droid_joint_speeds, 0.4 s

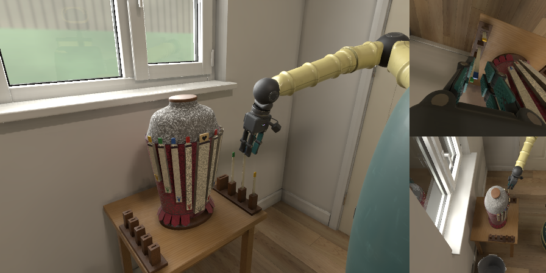R joints 119 47 61 125 -92 -70 75, 647 -152 257, 25 0 -97, -3 100 0, 25. Torso joints 429. Base. Camera 57 496 627, 75 -56 -35, -60 -80 0

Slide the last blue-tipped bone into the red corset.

[-0.02, 0.00, -0.01, 0.00, -0.03, 0.02, 0.01, 0.77, 0.001, 0.000, 0.000, 0.000]
